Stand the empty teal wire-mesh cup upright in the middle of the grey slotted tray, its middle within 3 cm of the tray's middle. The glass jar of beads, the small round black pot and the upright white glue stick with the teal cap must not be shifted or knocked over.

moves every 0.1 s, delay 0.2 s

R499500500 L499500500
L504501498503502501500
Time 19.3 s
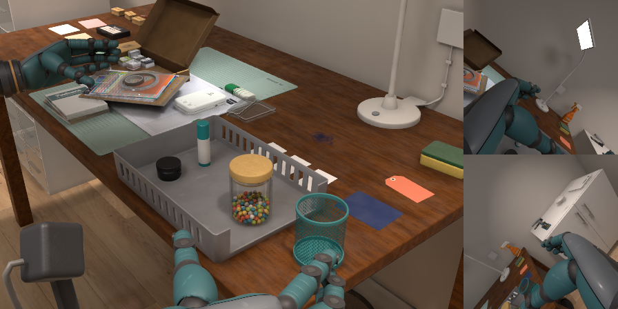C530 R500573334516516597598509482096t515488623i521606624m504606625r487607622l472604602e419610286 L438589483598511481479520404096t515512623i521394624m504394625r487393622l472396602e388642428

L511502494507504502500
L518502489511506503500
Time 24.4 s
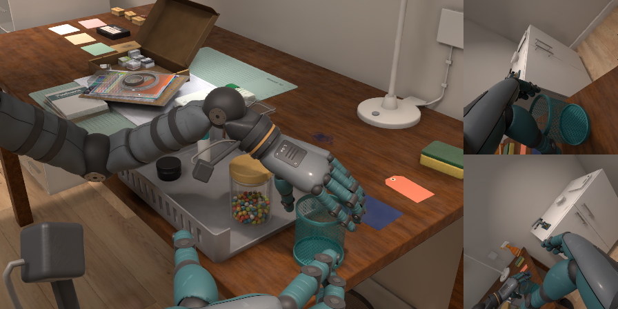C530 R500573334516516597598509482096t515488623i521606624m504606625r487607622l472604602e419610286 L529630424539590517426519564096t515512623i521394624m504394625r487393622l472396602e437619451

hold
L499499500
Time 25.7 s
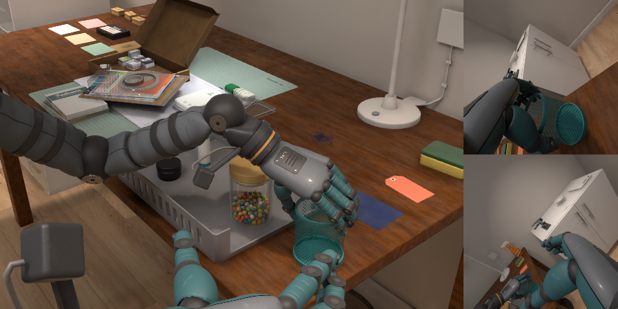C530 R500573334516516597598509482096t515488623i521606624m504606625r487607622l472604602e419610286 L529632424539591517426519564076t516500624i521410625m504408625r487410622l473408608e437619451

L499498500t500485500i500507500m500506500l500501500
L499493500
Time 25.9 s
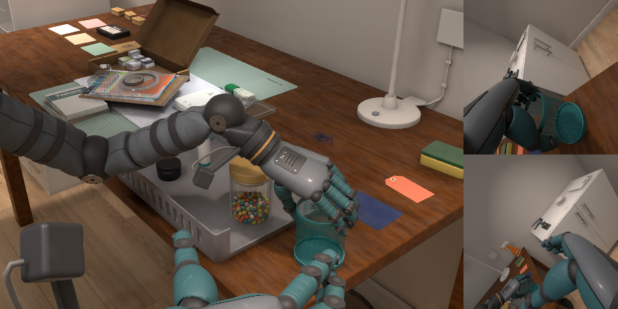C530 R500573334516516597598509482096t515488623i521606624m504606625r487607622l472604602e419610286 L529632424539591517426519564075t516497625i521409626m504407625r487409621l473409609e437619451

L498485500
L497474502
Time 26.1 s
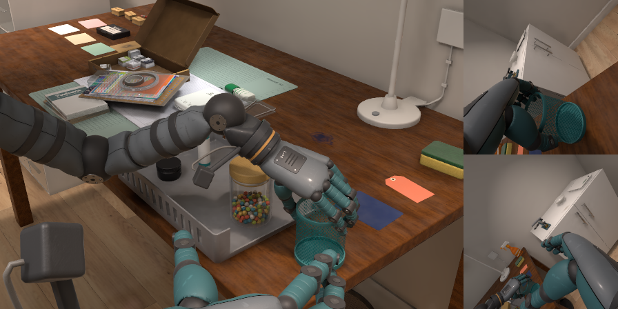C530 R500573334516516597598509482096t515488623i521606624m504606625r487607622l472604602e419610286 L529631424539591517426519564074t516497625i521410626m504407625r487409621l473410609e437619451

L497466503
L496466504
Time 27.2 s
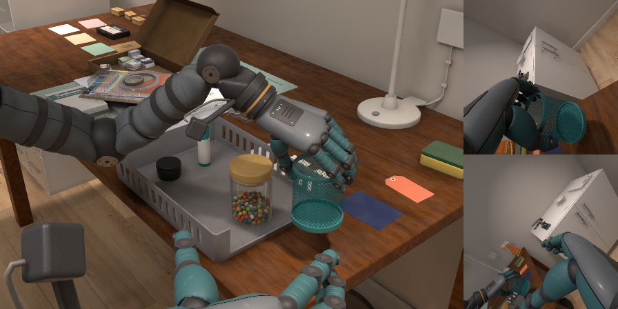C530 R500573334516516597598509482096t515488623i521606624m504606625r487607622l472604602e419610286 L526610427538591519423519561074t516497625i521410626m504407625r487409621l473410609e443610454

L476469527500483500500
L474476528500482500500
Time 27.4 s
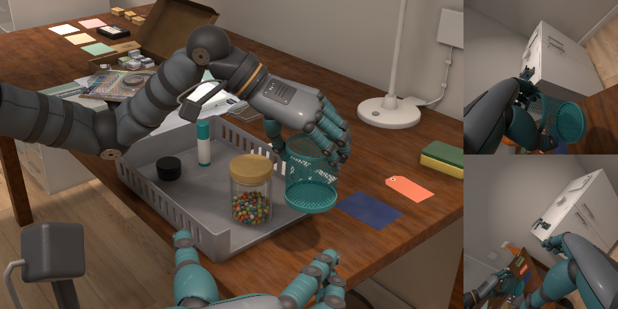C530 R500573334516516597598509482096t515488623i521606624m504606625r487607622l472604602e418610286 L524604430537591521419519556074t516497625i521410626m504407625r487409621l473410609e443609455

L473484529500481500500
L474489529500481501500t498486500i499506500r501503500
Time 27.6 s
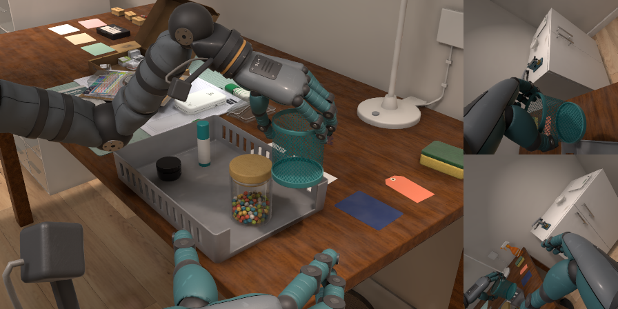C530 R500573334516516597598509482096t515488623i521606624m504606625r487607622l472604602e418610286 L517596438533590527411520542074t516497625i521410626m504407625r487409621l473410609e443605459

L474493529500482501500e494499508
L473496530501482500500
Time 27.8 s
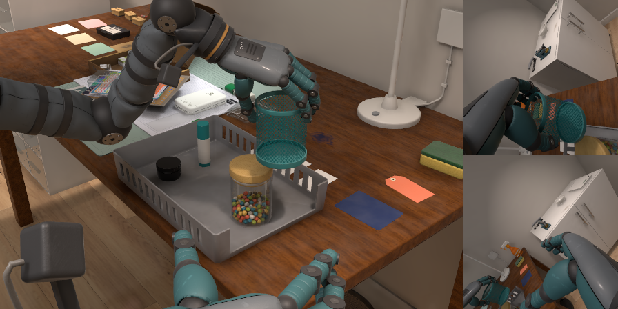C530 R500573334516516597598509482096t515488623i521606624m504606625r487607622l472604602e419610286 L511593444529590531406520528074t516497625i521410626m504407625r487409621l473410609e441604462

L472500531501481500500
L472505532500481501500e479497523
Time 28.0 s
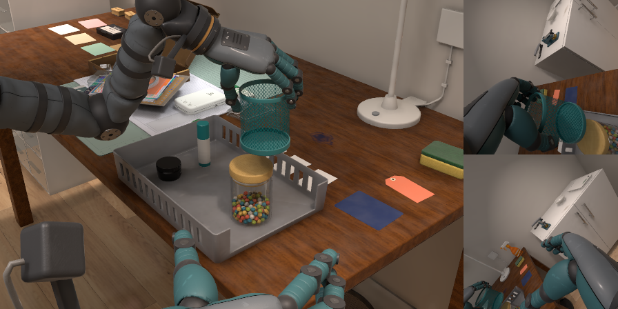C530 R500573334516516597598509482096t515488623i521606624m504606625r487607622l472604602e419609286 L507592449525591534404520519074t515497625i521410625m504407625r488409621l473410609e440605462

L472515532500482501500e466494533
L473525531500483501500e459496532
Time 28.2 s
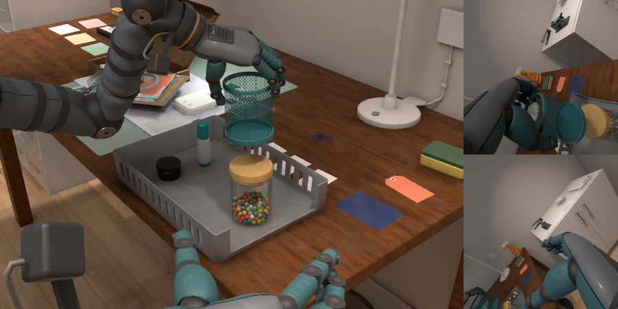C530 R500573334516516597598509482096t515488623i521606624m504606625r487607622l472604602e419609286 L499592458519590538402520501074t515497625i521410625m504407625r488409621l473410609e434604468

L479536523500487501500e461506520
L487543513500492500500
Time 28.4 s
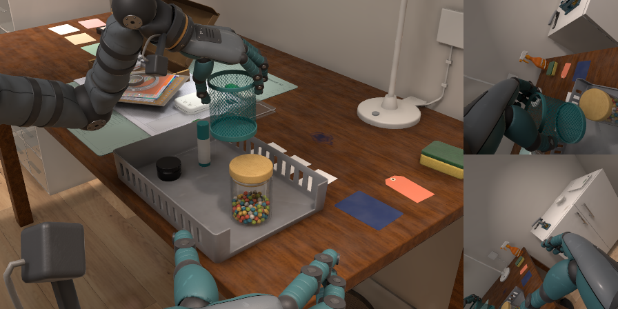C530 R500573334516516597598509482096t515488623i521606624m504606625r487607622l472604602e419609286 L494595463515590540402520491074t515497625i521410625m504407625r488409621l473410609e430604473

L493543507500496500500
L495540503
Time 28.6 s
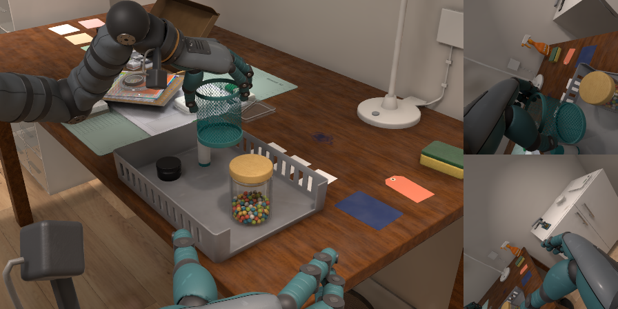C530 R500573334516516597598509482096t515488623i521606624m504606625r487607622l472604602e419610286 L489603469510591541404520480074t515497625i521410625m504407625r488409621l473410609e420605477

L497535501
L498529500t500485500
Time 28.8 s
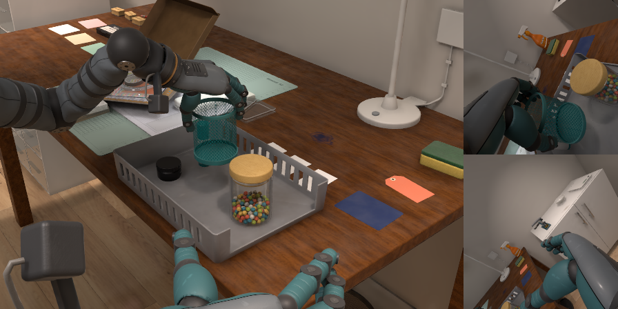C530 R500573334516516597598509482096t515488623i521606624m504606625r487607622l472604602e419609286 L487615471509591541405520477074t515497625i521410625m504407625r488409621l473410609e411612477

L499524499
L499520499
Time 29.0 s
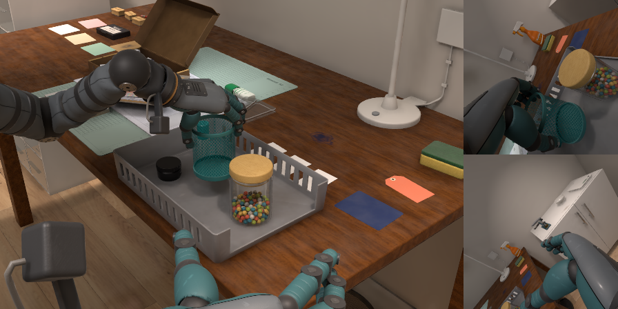C530 R500573334516516597598509482096t515488623i521606624m504606625r487607622l472604602e419609286 L487621471509591541405520477074t515497625i521410625m504407625r488409621l473410609e409613476

L498513500
L498508500
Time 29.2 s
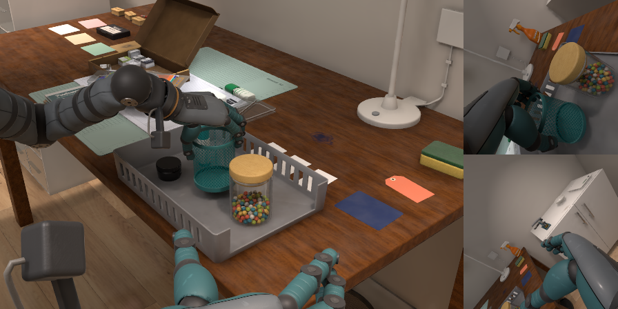C530 R500573334516516597598509482096t515488623i521606624m504606625r487607622l472604602e419609286 L487626471509591541405520477074t515497625i521410625m504407625r488409621l473410609e406616475

hold
L499500499
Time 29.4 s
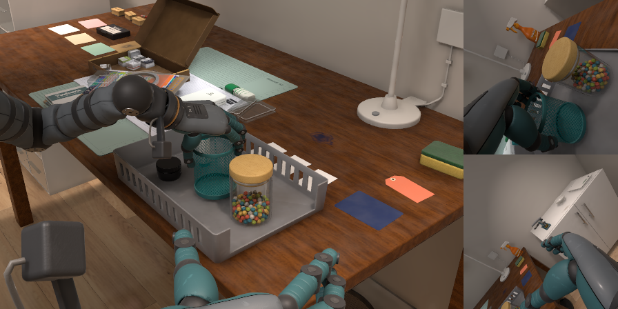C530 R500573334516516597598509482096t515488623i521606624m504606625r487607622l472604602e419609286 L487630471509591541405519477074t515497625i521410625m504407625r488409621l473410609e405617474

hold
hold
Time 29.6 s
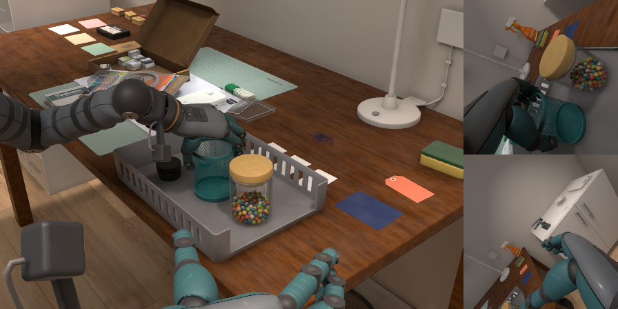C530 R500573334516516597598509482096t515488623i521606624m504606625r487607622l472604602e419609286 L487631471509591541405519477074t515497625i521410625m504407625r488409621l473410609e404617474

L499500500t500489500i500505500m500504499r500502500
Lt500496500i500502500m500501500r500501500
Lt500501500i500499500m500499500r500499500
Lt500501500i500498500m500499500r500498500l500498500
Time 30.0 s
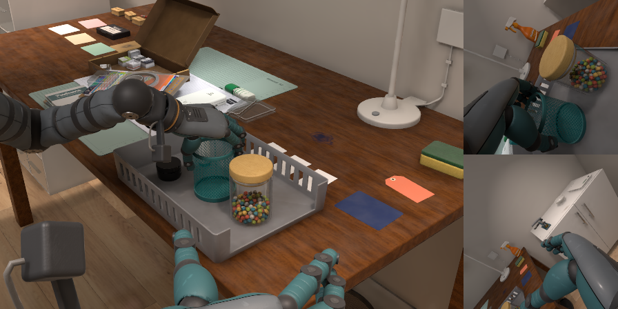C530 R500573334516516597598509482096t515488623i521606624m504606625r487607622l472604602e419609286 L487631471509591541405519477075t515498624i521409625m504407625r488409621l473410609e404617474

Lt500501500i500498500m500498500r500498500l501500500
Lt500502500i500497500m500497500r500497500l500498500
Lt500505500i500494500m500494500r500493500l500494498
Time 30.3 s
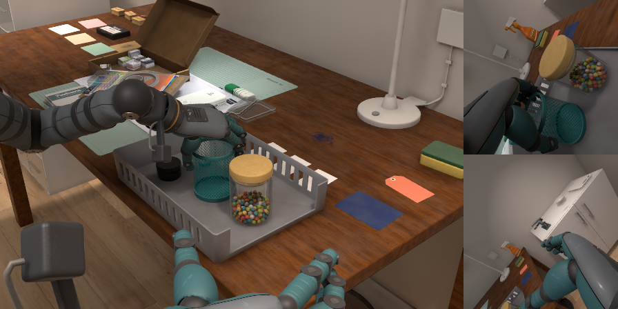C530 R500573334516516597598509482096t515488623i521606624m504606625r487607622l472604602e419609286 L487631471509591541405519477079t515500624i521407625m504405625r488407621l473410609e404617474

Lt500509499i500492500m500491500r500489500l499488495
Lm500494500r500493500l499490495
Lt500505500i500497500m500497500r500496500
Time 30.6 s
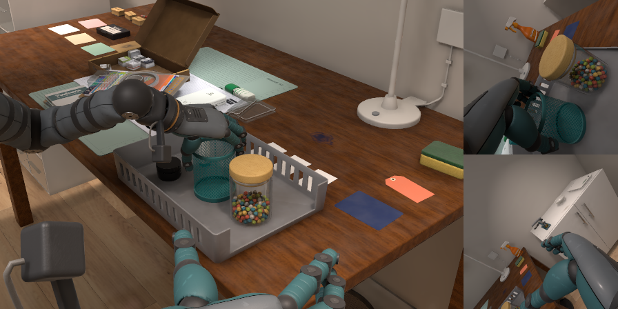C530 R500573334516516597598509482096t515488623i521606624m504606625r487607622l472604602e419609286 L487631471509591541405519477086t515503624i521403625m504401625r488402622l473405607e404617474

Li500497500
hold
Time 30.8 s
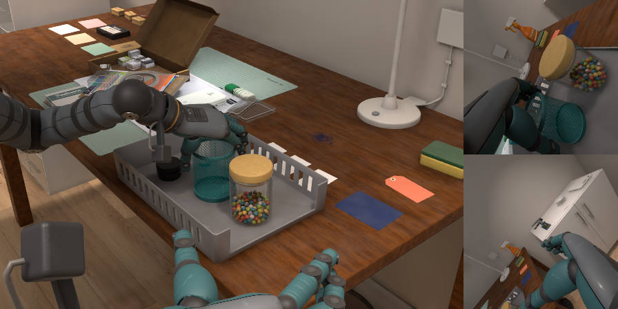C530 R500573334516516597598509482096t515488623i521606624m504606625r487607622l472604602e419609286 L487631471509591541405519477095t515508624i521399625m504397625r488397622l472399604e404617474

hold
hold
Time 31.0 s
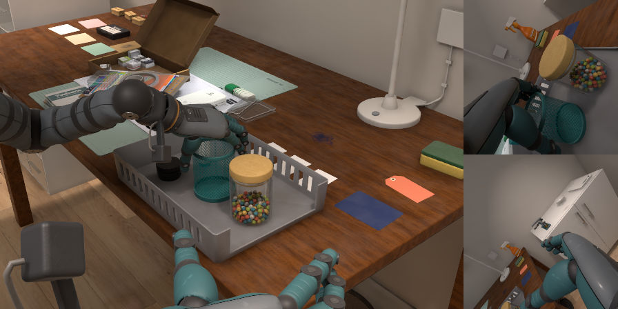C530 R500573334516516597598509482096t515488623i521606624m504606625r487607622l472604602e419609286 L487631471509591541405519477096t515510624i521396625m504397625r487396622l472400605e404617474

L499497500
L499488500
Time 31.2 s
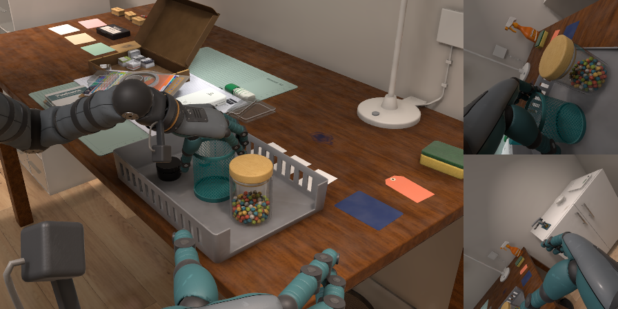C530 R500573334516516597598509482096t515488623i521606624m504606625r487607622l472604602e419609286 L487631471509591541405519477096t515510624i521398625m504397625r487396622l473400605e404617474

L499477500
L498466499
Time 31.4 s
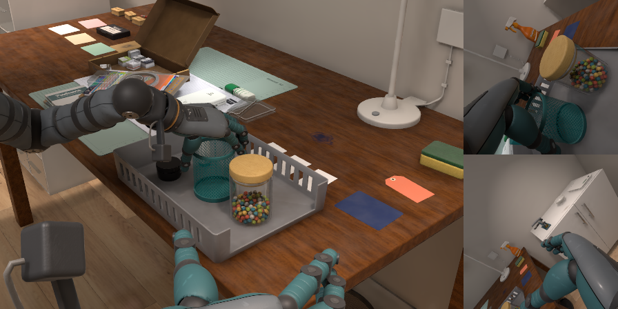C530 R500573334516516597598509482096t515488623i521606624m504606625r487607622l472604602e419609286 L487630471508591541405519477096t515510624i521398626m504397625r487396622l473400605e404617474

L497458500
L492456501
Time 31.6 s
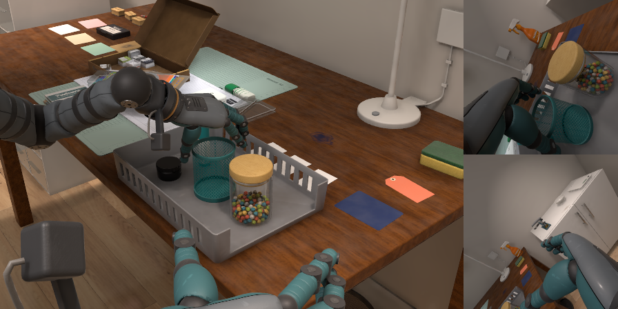C530 R500573334516516597598509482096t515488623i521606624m504606625r487607622l472604602e419609286 L487624471509591541405519477096t515510624i521398626m504397625r487396622l473400605e406616475

L486457501e514478510
L483466502e505477512
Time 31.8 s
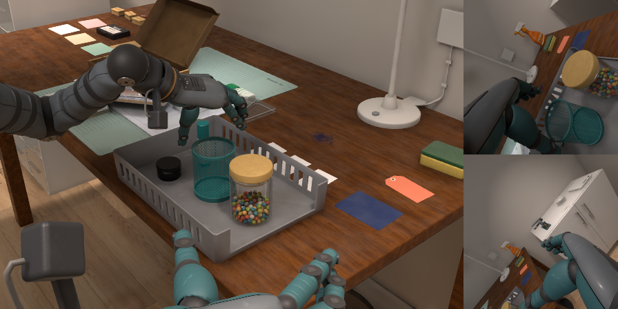C530 R500573334516516597598509482096t515488623i521606624m504606625r487607622l472604602e419609286 L486614471509591541405520477096t515510624i521398626m504396625r487396622l473400605e411612476

L483476502e498480511
L489487501e498488506
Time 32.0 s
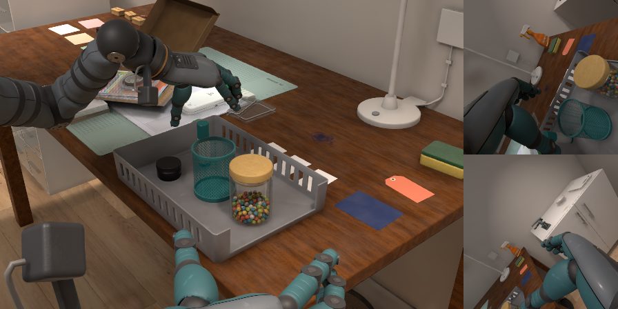C530 R500573334516516597598509482096t515488623i521606624m504606625r487607622l472604602e419610286 L483605472509591541405520477096t515510624i521398626m504396625r487396622l473400605e414608478

hold
hold
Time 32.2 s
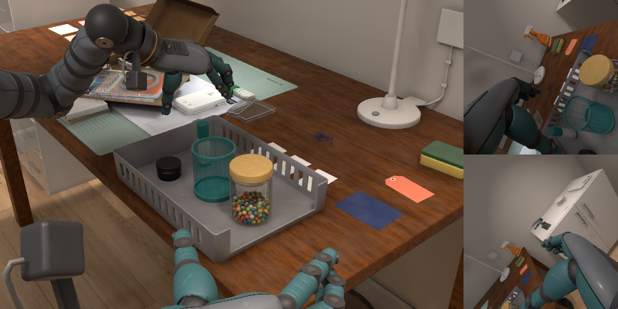C530 R500573334516516597598509482096t515488623i521606624m504606625r487607622l472604602e419609286 L480601472509591541405520477096t515510624i521398626m504396625r487396622l473400605e413603481

hold
hold
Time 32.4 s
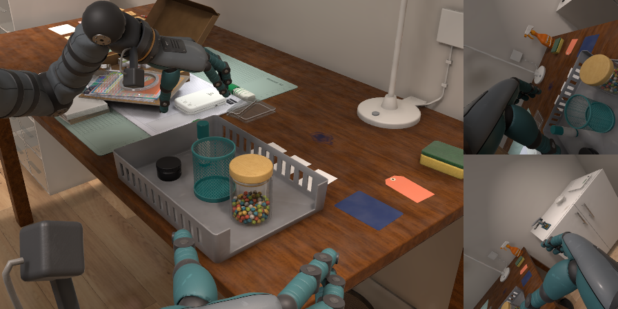C530 R500573334516516597598509482096t515488623i521606624m504606625r487607622l472604602e418609286 L480601472509591541405519477096t515510624i521398626m504396625r487396622l473400605e413602481

hold
hold
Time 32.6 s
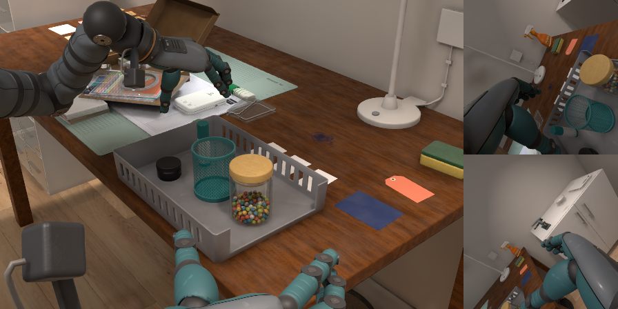C530 R500573334516516597598509482096t515488623i521606624m504606625r487607622l472604602e419609286 L480601472509591541405519477096t515510624i521398626m504396625r487396622l473400605e413602481

hold
hold
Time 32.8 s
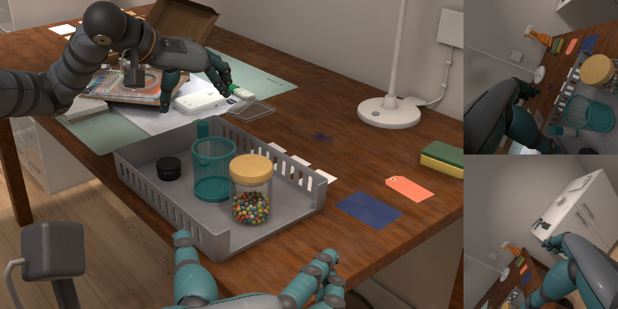C530 R500573334516516597598509482096t515488623i521606624m504606625r487607622l472604602e419609286 L480601472509591541405519477096t515510624i521398626m504396625r487396622l473400605e413602481

hold
hold
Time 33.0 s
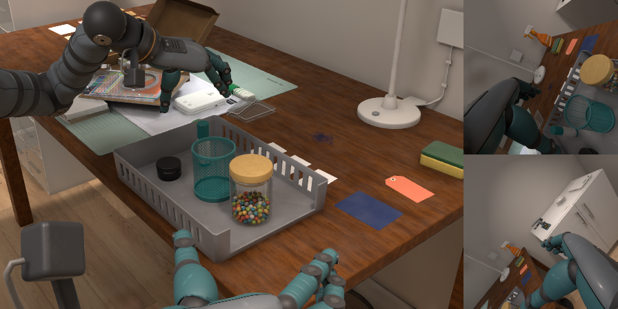C530 R500573334516516597598509482096t515488623i521606624m504606625r487607622l472604602e419609286 L480601472509591541405519477096t515510624i521398626m504396625r487396622l473400605e413602481

hold
hold
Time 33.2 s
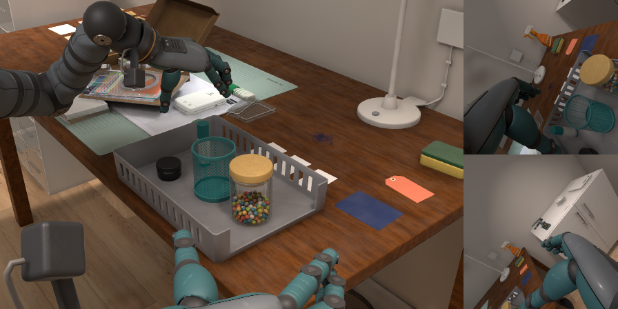C530 R500573334516516597598509482096t515488623i521606624m504606625r487607622l472604602e419609286 L480601472509591541405519477096t515510624i521398626m504396625r487396622l473400605e413602481

done
